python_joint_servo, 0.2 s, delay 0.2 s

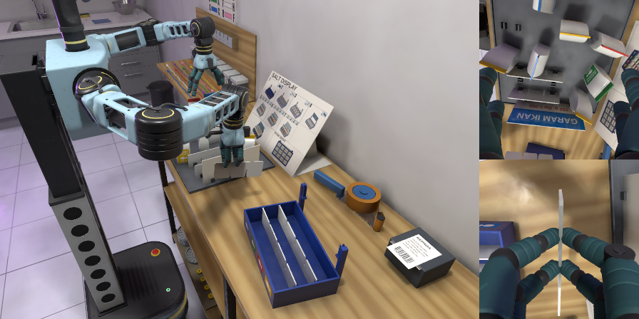R joints 105 77 -111 118 -87 85 141, 394 -316 177, -7 1 -100, 19 98 0, 0, tips 19 -5 130, 19 8 131, -19 7 130, -19 -6 130. L joints 92 22 -79 92 -87 102 78, 463 47 281, 0 -1 -100, 99 13 0, 112, tips 19 66 131, 19 -66 131, -19 -66 131, -19 66 131. Torso joints 785. Base. Camera 61 -1074 768, 35 74 -57, 90 -44 -1
right.servo_j([1.830, 1.342, -1.938, 2.054, -1.516, 1.481, 2.459])
right.gripper.move(0.000)
right.move_thumb(0.019, -0.005, 0.130)
right.move_index(0.019, 0.008, 0.131)
right.move_middle(-0.019, 0.007, 0.130)
right.move_ring(-0.019, -0.006, 0.130)
left.servo_j([1.614, 0.389, -1.380, 1.610, -1.521, 1.772, 1.365])
left.gripper.move(0.112)
left.move_thumb(0.019, 0.066, 0.131)
left.move_index(0.019, -0.066, 0.131)
left.move_middle(-0.019, -0.066, 0.131)
left.move_ring(-0.019, 0.066, 0.131)
torso.move(0.785)
base.move(0.000, 0.000, 0.000)

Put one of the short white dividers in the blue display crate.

right.servo_j([1.830, 1.343, -1.938, 2.054, -1.516, 1.480, 2.458])
right.move_thumb(0.018, 0.017, 0.117)
right.move_index(0.019, -0.028, 0.103)
right.move_middle(-0.019, -0.027, 0.105)
right.move_ring(-0.019, 0.027, 0.106)
left.servo_j([1.614, 0.388, -1.381, 1.609, -1.521, 1.773, 1.365])
base.move(0.000, -0.078, 0.000)
